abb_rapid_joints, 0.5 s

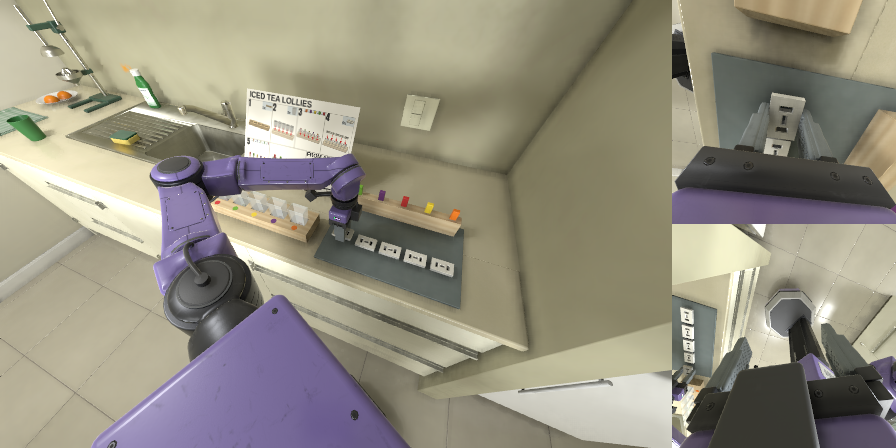R joints 150 63 74 120 79 140 -139, 328 -232 319, 0 0 -100, -57 -82 0, 94. L joints 87 85 89 124 55 106 121, 403 339 39, 0 0 -100, 91 41 0, 38. Torso joints 751. Head 46 50. Camera 104 56 563, 44 47 -77, 72 -69 0
T_ROB_R: MoveAbsJ [149.9,63.0,74.2,119.7,78.5,140.4,-139.0], vmax, fine, tool0;
T_ROB_R: g_MoveTo 94.0;
T_ROB_L: MoveAbsJ [87.3,84.6,89.4,124.5,54.7,105.5,121.1], vmax, fine, tool0;
T_ROB_L: g_MoveTo 37.6;
Set_torso [751.1];
Set_head [46.4,50.0];

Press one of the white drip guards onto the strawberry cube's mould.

T_ROB_R: MoveAbsJ [149.8,63.0,74.2,119.6,78.5,140.4,-139.0], vmax, fine, tool0;
T_ROB_L: MoveAbsJ [96.4,88.5,94.0,124.2,54.3,121.7,108.7], vmax, fine, tool0;
T_ROB_L: g_MoveTo 28.7;
